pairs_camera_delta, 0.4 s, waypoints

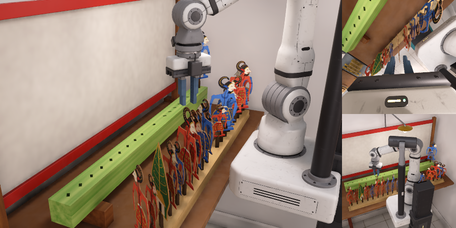R 46 -39 953, 1 93 38, 90 -17 40, 22. Base. Camera 1468, 0 -93 -38

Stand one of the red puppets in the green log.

position x=-5 y=+64 z=+26 rotation rx=-0.2 ry=+0.3 rz=+0.6 | base forward=+0 left=+0 turn_left=+0.0
